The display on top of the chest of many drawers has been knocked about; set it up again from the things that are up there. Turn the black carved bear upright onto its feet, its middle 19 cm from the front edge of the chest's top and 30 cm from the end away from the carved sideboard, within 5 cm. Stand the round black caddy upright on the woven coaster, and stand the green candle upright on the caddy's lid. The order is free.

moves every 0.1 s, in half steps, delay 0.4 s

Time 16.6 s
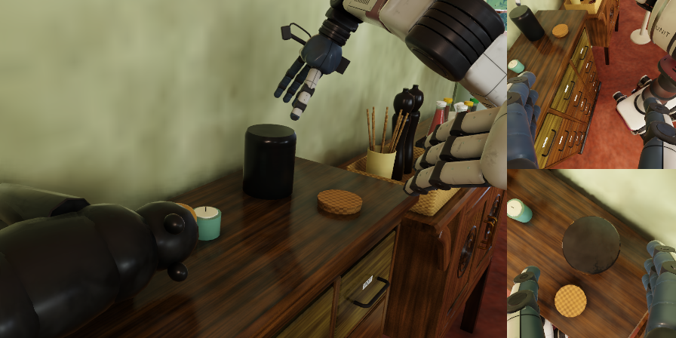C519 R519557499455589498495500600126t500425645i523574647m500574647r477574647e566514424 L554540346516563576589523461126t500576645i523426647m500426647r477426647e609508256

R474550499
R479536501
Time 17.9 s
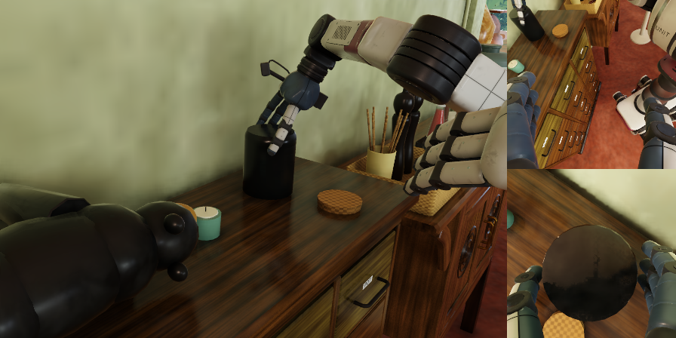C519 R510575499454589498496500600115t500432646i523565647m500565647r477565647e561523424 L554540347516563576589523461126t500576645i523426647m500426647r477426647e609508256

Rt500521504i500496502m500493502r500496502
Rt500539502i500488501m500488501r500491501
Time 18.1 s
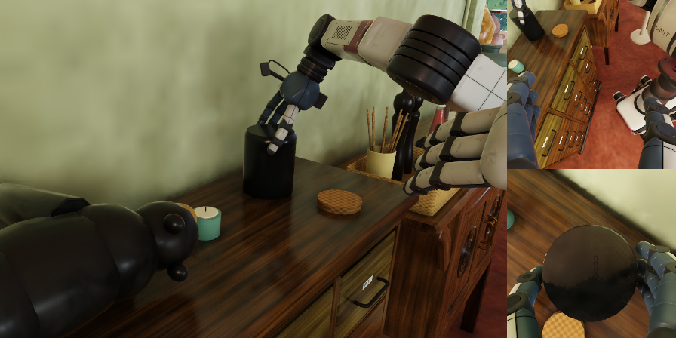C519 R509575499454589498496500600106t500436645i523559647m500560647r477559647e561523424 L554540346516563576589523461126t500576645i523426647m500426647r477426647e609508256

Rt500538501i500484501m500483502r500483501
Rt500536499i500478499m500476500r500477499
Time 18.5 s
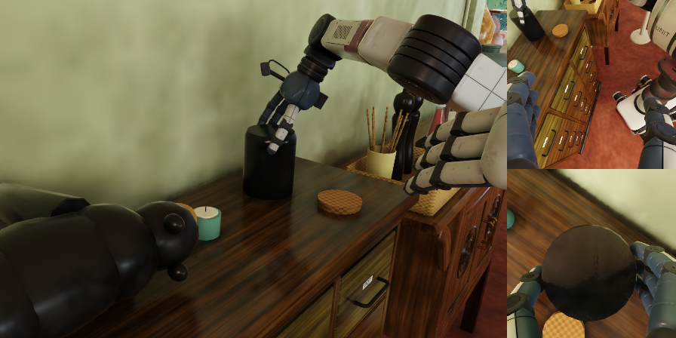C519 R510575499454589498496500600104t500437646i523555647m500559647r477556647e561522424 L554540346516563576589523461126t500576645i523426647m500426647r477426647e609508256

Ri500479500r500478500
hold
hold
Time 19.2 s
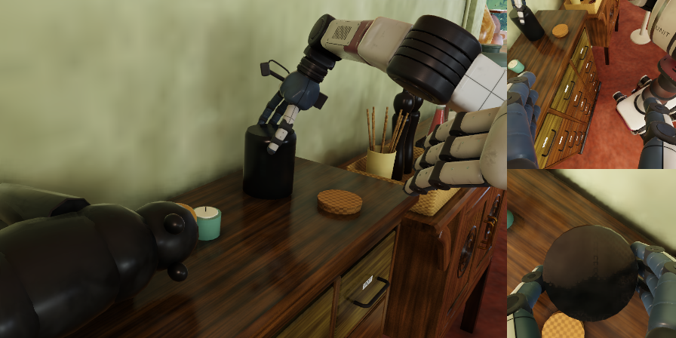C519 R509575499454589499496499600103t500438645i523554647m500558646r477555647e561523424 L554540347516563576589523461126t500576645i523426647m500426647r477426647e609508256

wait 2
R502478499
R503458498e507488500
R520440491500498500500e513478495
R540438481500496500500e520468483
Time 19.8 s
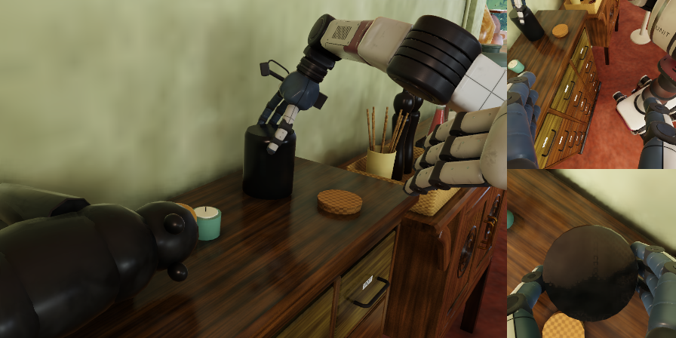C519 R509575499454589499496499600103t500438645i523554647m500558646r477555647e561523424 L554540347516563576589523461126t500576645i523426647m500426647r477426647e609508256

R566458470500494500500e522466466
R586488461500492500500e522472455
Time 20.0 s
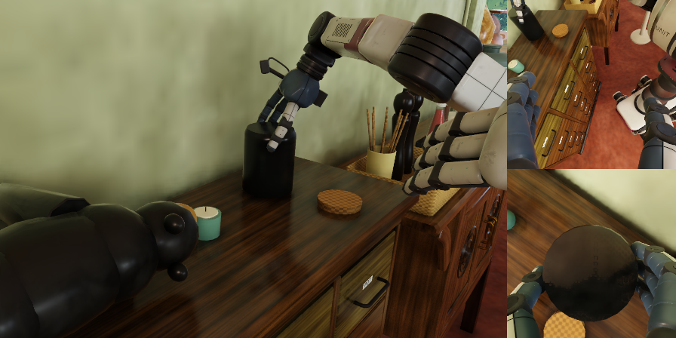C519 R509573499454589499496499600103t500438645i523554647m500558646r477555647e561522424 L554540347517563576589523461126t500576645i523426647m500426647r477426647e609508256

R593504457500492500500e523474452
R593506457499492498500e523476456
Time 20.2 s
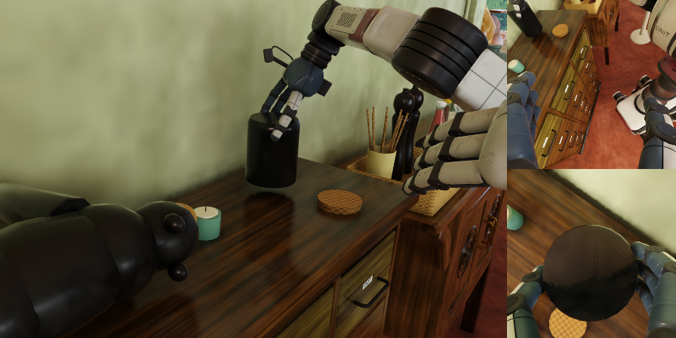C519 R512566498454589498495499600103t500438645i523554647m500558646r477555647e562520423 L554540347517563576589523461126t500576645i523426647m500426647r477426647e609508256

R590504459499492498500e523478463
R581504464499492498500e521482469
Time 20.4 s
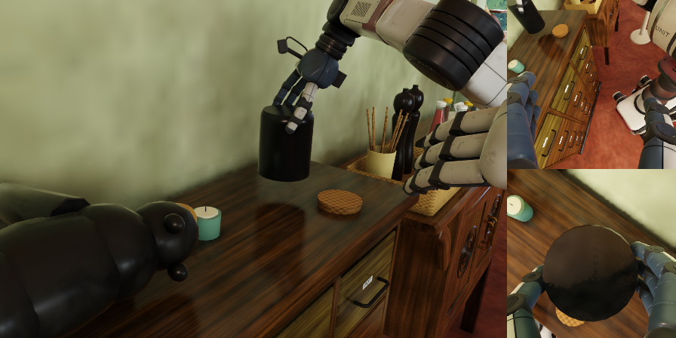C519 R520563494454589497493499600103t500438645i523554647m500558646r477555647e565516420 L554540347517563576589523461126t500576645i523426647m500426647r477426647e609508257

R562504471499494498500
R542502480499494498500
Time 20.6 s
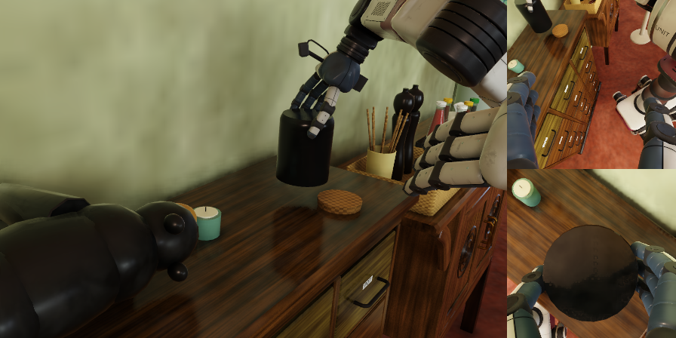C519 R529564490453588496490499599103t500438645i523554647m500558646r477555647e567514414 L554540347517563576589523461126t500576645i523426647m500426647r477426647e609508257

R520502491
hold
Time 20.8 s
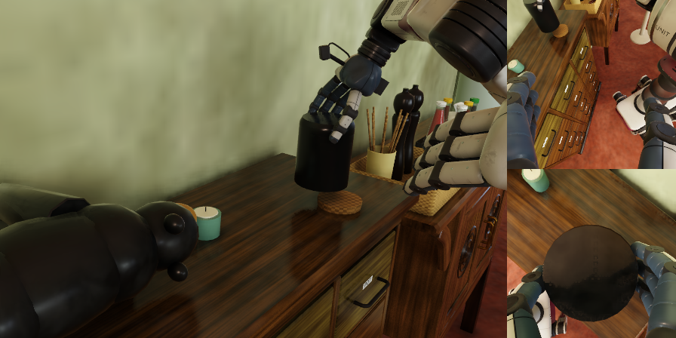C519 R539564485453588495487499599103t500438645i523554647m500558646r477555647e570511410 L554540347517563576589523461126t500576645i523426647m500426647r477426647e609508256

R502498499
hold
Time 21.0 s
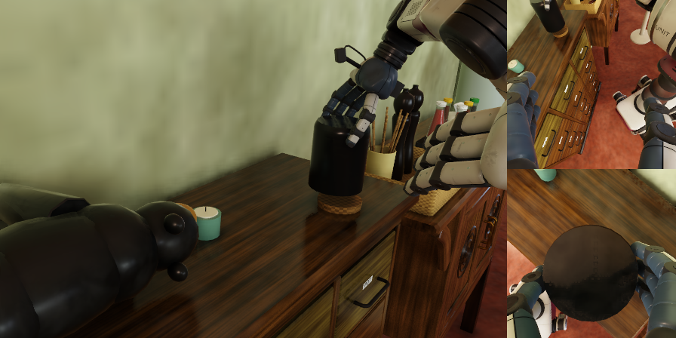C519 R545565483453588494485499599103t500438645i523554647m500558646r477555647e572510407 L554540347517563576589523461126t500576645i523426647m500426647r477426647e609508256

hold
hold
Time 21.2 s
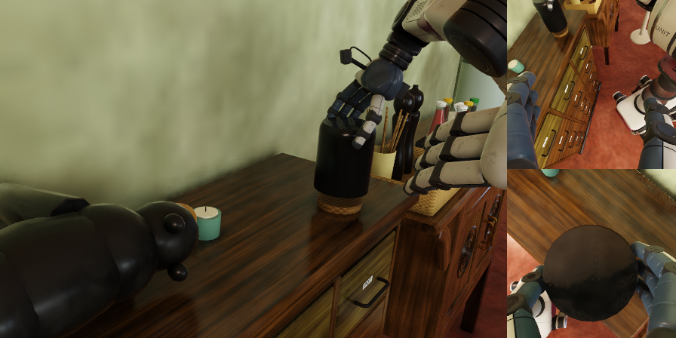C519 R546565482454588493484499599103t500438645i523554647m500558646r477555647e573509407 L554540347517563576589523461126t500576645i523426647m500426647r477426647e609508256

R501514502
R504528502
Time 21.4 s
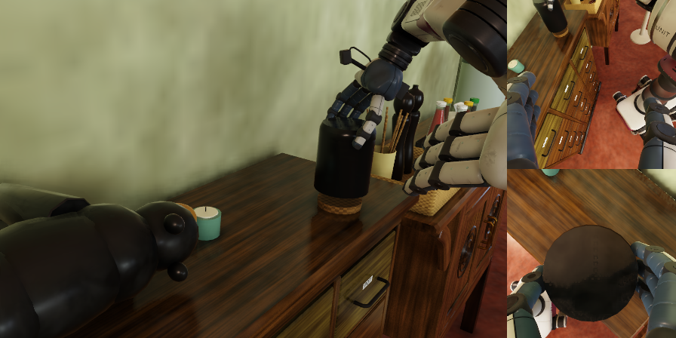C519 R546565482454589493484500599103t500438645i523554647m500558646r477555647e573509407 L554540347517563576589523461126t500576645i523426647m500426647r477426647e609508256

R504530502
R504522502
Re491510501
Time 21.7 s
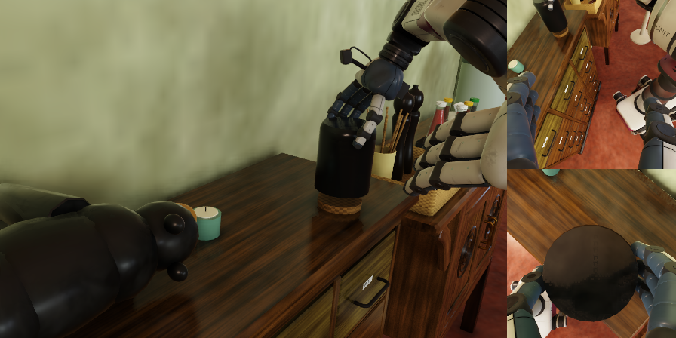C519 R546565482454589493484500599103t500438645i523554647m500558646r477555647e573509406 L554540347517563576589523461126t500576645i523426647m500426647r477426647e609508256

R502502499
hold
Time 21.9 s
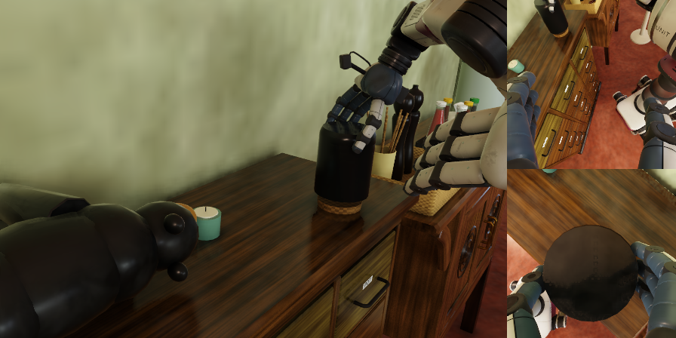C519 R546568482454589493484500599103t500438645i523554647m500558646r477555647e572509407 L554540347516563576589523461126t500576645i523426647m500426647r477426647e609508256

hold
R500500500t500534500i500486500m500477501r500485501
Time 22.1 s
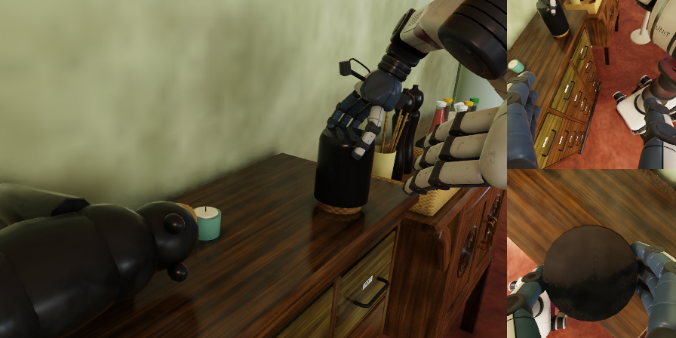C519 R547571482454589493484500599103t500438645i523554647m500558646r477555647e571510407 L554540347517563576589523461126t500576645i523426647m500426647r477426647e609508256

Rt500529502i500491501m500483502r500491501
Rt500513504i500512500m500495503r500511501
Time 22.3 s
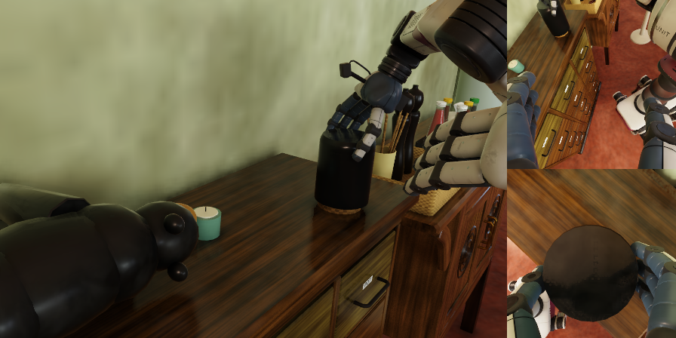C519 R547571482454589493484499599103t500438645i523554647m500558646r477555647e570511407 L554540347516563576589523461126t500576645i523426647m500426647r477426647e609508256

Rt500493502i500530495m500508502r500529495
Rt500488500i500541485m500512500r500540485
Rt500484497i500529486r500529486
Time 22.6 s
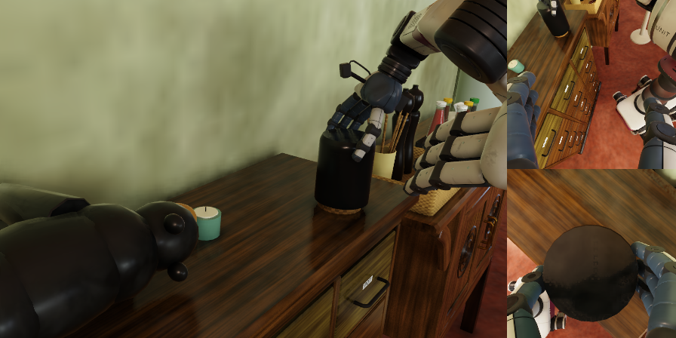C519 R547571482454589493484499599103t500438645i523555647m500559646r477556647e570511407 L554540346516563576589523461126t500576645i523426647m500426647r477426647e609508256

Rt500490498i500517488m500506499r500516489
Rt500496499i500509492r500509493
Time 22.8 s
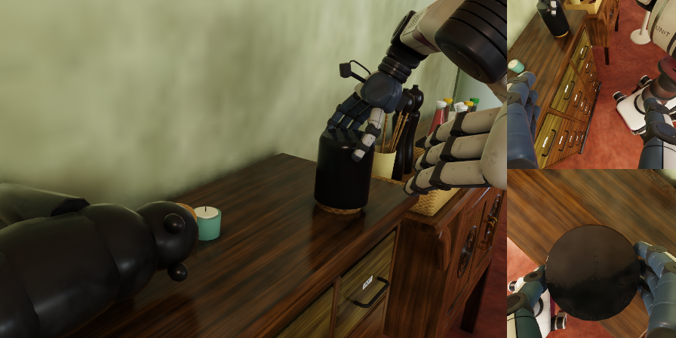C519 R547571482454589493484499599105t500440647i523562647m500563647r477563648e570511407 L554540346516563576589523461126t500576645i523426647m500426647r477426647e609508256

Rt500498499i500506495r500506495
R500498500
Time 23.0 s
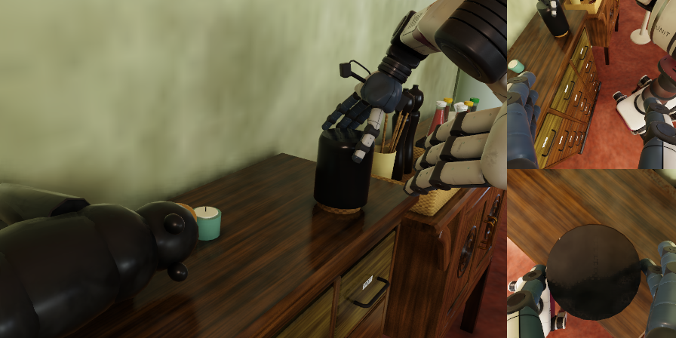C519 R547571482454589493484500599121t500432647i523590639m500570648r477590639e570511407 L554540347516563576589523461126t500576645i523426647m500426647r477426647e609508256

R500480500
R500460500t500501500m500499500
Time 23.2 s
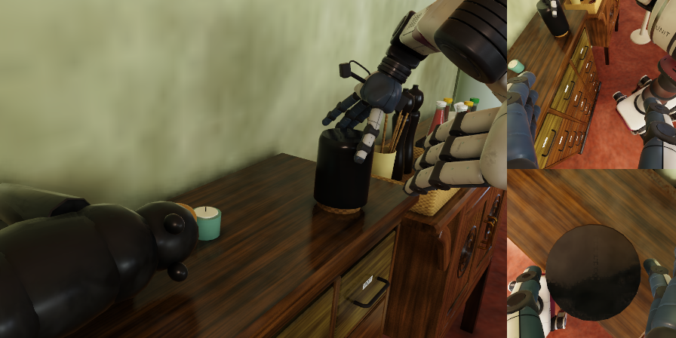C519 R547571482454589493484500599126t500425645i523598633m500573647r477598633e570511407 L554540347516563576589523461126t500576645i523426647m500426647r477426647e609508256

R491438493t500501500r500503497
R477430485t500504500m500496500r500503498e516488484
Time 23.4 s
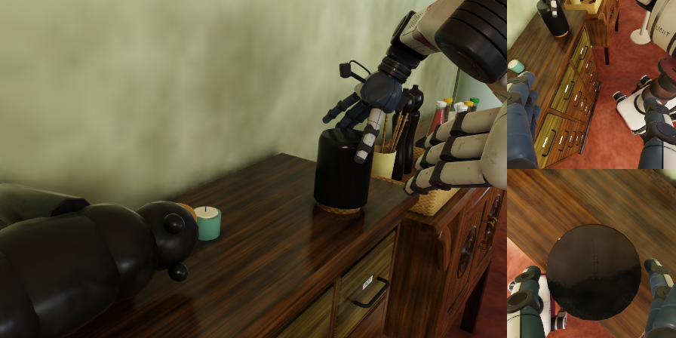C519 R547571482454589493484500599126t500425645i523602629m500574647r477602630e570511407 L554540346516563576589523461126t500576645i523426647m500426647r477426647e609508256

R448452468t500505501i500499501m500493502r500502498e504506472
R424484454500498500500t500514504i500495504m500478505r500499501e493522465
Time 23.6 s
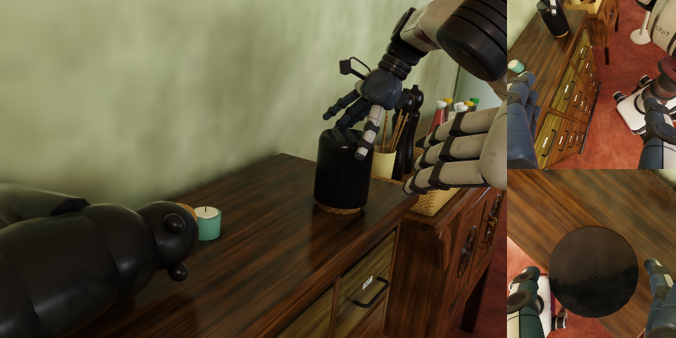C519 R547569482454589493484500599126t500425645i523603629m500574647r477600631e571510407 L554540347517563576589523461126t500576645i523426647m500426647r477426647e609508256

R411502448t500504499i500501500m500497499r500501499e489528462
R417508449498498501500t500501499i500501499e493522469
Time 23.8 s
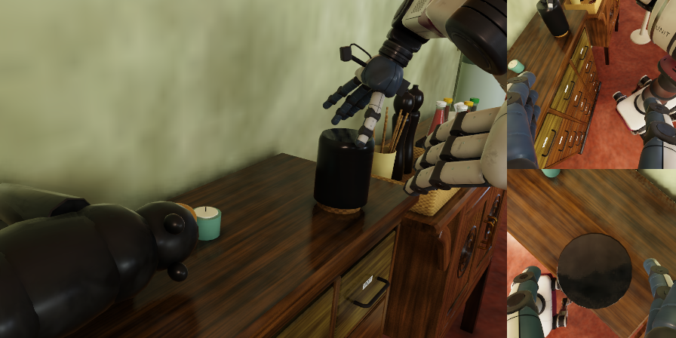C519 R545562482454589493484500599126t500426645i523603629m500572647r477600631e573508407 L554540347516563576589523461126t500576645i523426647m500426647r477426647e609508256

R448506468t500504500i500501500m500495500r500499500e517488485
Rt500520502i500495504m500469501r500498502e541452503
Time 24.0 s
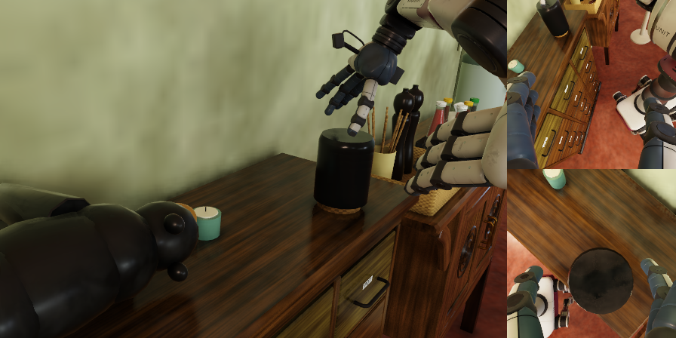C519 R539558478455589493484500599121t500429646i523602629m500568648r477602630e574508404 L554540347516563576589523461126t500576645i523426647m500426647r477426647e609508256

Rt500499499i500501499m500503499r500504496e556436516
Ri500502498r500504496e558436524
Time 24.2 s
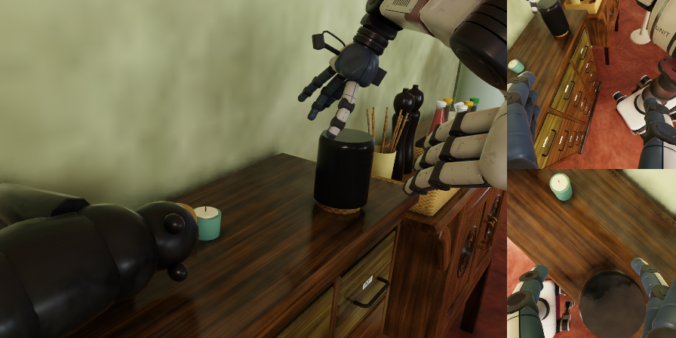C519 R530558472455589493483500599108t500435647i523601630m500560649r477601630e573512400 L554540347517563576589523461126t500576645i523426647m500426647r477426647e609508257

Re561440529
Rm500508498r500504496e561444536
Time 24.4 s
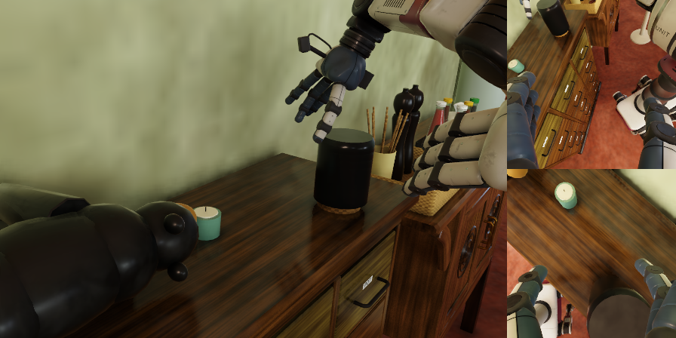C519 R525559469455589492483500598106t500435646i523602630m500559649r477599633e574511398 L554540346517563576589523461126t500576645i523426647m500426647r477426647e609508257

R500498500t500499499m500502499r500504496e560448539
R478504487502498499500t500503499m500498499r500504496e534472526
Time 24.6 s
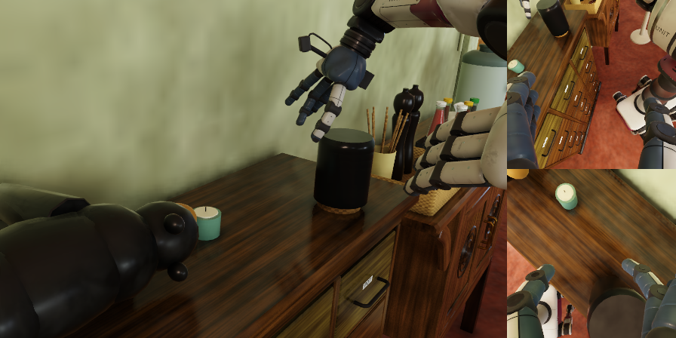C519 R526559469454589492483500598094t500441647i523600631m500552649r477599632e579505399 L554540347516563576589523461126t500576645i523426647m500426647r477426647e609508256

R445516465t500504500m500500499
R420530452500498500500t500504500m500495500
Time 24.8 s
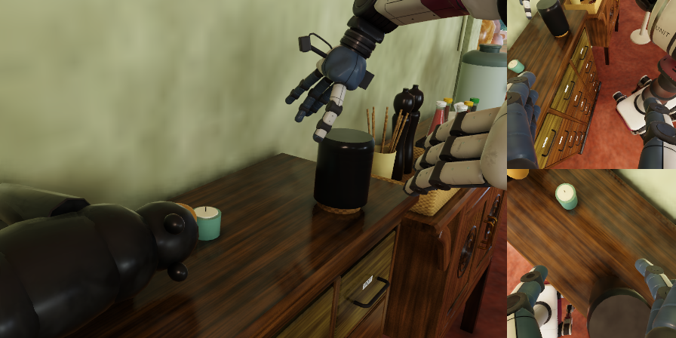C519 R525559469454589492483500598112t500434646i523602629m500564647r477598633e586498403 L554540346517563576589523461126t500576645i523426647m500426647r477426647e609508256

R414538449t500505501i500499501m500492502r500504497
R420544452499498503500t500514502i500496503m500477503r500502499
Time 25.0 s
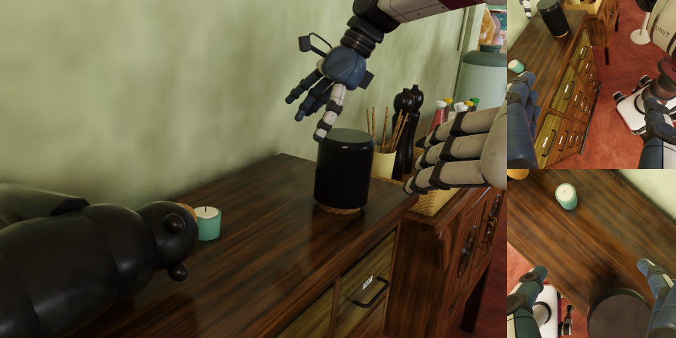C519 R525559469454589492482500598112t500434645i523602629m500564647r477598633e592493407 L554540347517563576589523461126t500576645i523426647m500426647r477426647e609508256

R425550456t500502500i500501500m500496500r500504496e454538485
R428552457t500500499m500500498e452542486
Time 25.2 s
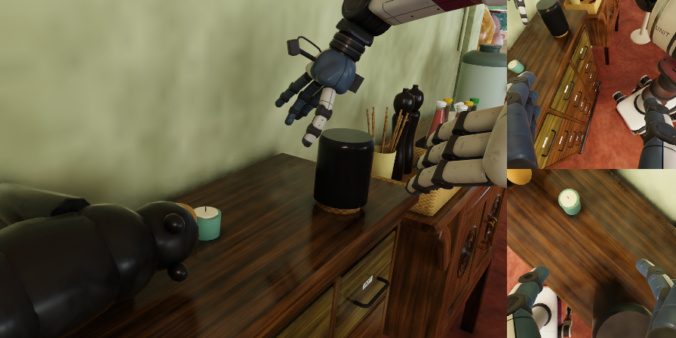C519 R518561465455589492481500598109t500437645i523602629m500563646r477598633e592493407 L555540347516563576589523461126t500576645i523426647m500426647r477426647e609508256

R431552457500498500500t500498499m500504498e459540489
R445542465t500502499e469532495
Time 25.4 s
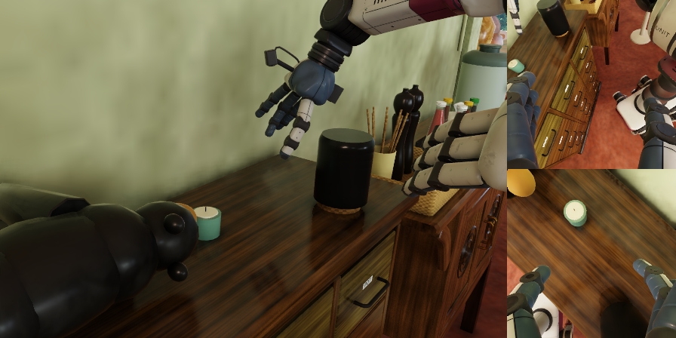C519 R509565459455589491481500598101t500439645i523602629m500558647r477600632e588496406 L554540346516563576589523461126t500576645i523426647m500426647r477426647e609508257

R462528478t500504500i500499501m500494500e477524497
R478514487499500503500t500510500i500495504m500485500r500501499
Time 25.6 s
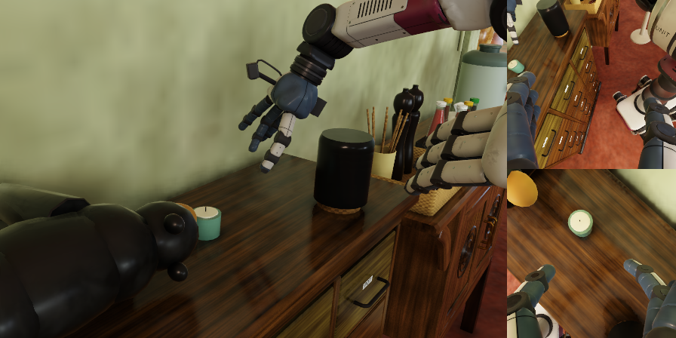C519 R501571455455589491480500598089t500444646i523602630m500550648r477599632e583500405 L555540347516563576589523461126t500576645i523426647m500426647r477426647e610508257

R491506493t500502500i500499500m500499500r500504496
Ri500501499m500506500r500502498
